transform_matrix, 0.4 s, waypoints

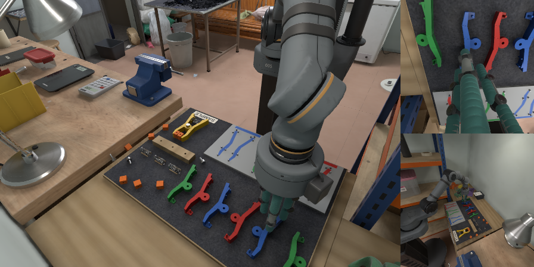R 610 198 61, -1 -1 -100, 66 -75 0, 32. Base. Camera 902 260 529, -59 -48 -65, -59 81 -7
matrix: 0.751 0.661 -0.013 0.610 0.660 -0.751 -0.013 0.198 -0.018 0.001 -1.000 0.061; gripper: 0.032
base: 0.000 0.000 0.000

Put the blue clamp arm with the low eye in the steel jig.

matrix: 0.721 0.693 0.000 0.616 0.693 -0.721 0.002 0.205 0.001 -0.002 -1.000 0.050
